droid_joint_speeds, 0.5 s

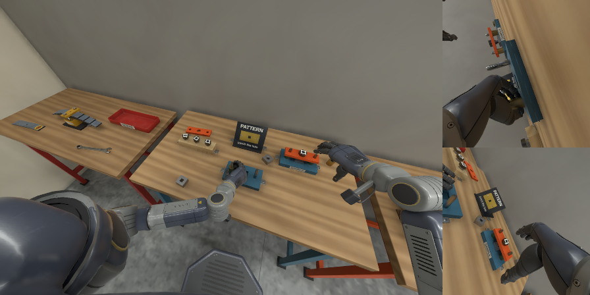R joints 84 47 -72 118 56 -63 -20, 488 -280 181, 41 -6 -91, 79 53 32, 96, tips 15 -9 124, 21 102 125, 4 104 125, -12 104 122, -28 103 103. L joints 53 30 -117 105 -39 -59 4, 480 54 37, 77 44 -46, -50 87 -1, 21, tips 15 -30 124, 21 -67 125, 4 -67 125, -13 -62 121, -28 -64 109. Torso joints 640. Base. Camera 108 17 619, 64 15 -75, 23 -97 0

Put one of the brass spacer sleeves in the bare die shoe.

[-0.41, 0.30, 0.09, -0.97, 0.42, 0.22, -0.92, 0.47, 0.000, 0.038, 0.001, 0.000, -0.038, 0.001, 0.000, -0.039, 0.000, 0.000, -0.038, 0.000, 0.000, -0.027, 0.007, -0.01, 0.01, 0.03, 0.05, 0.04, -0.03, -0.05, 0.64, -0.001, 0.034, 0.005, 0.001, -0.028, 0.004, 0.000, -0.021, 0.003, 0.000, -0.019, 0.000, 0.000, -0.021, 0.000, 0.000, 0.000, 0.000, 0.000]
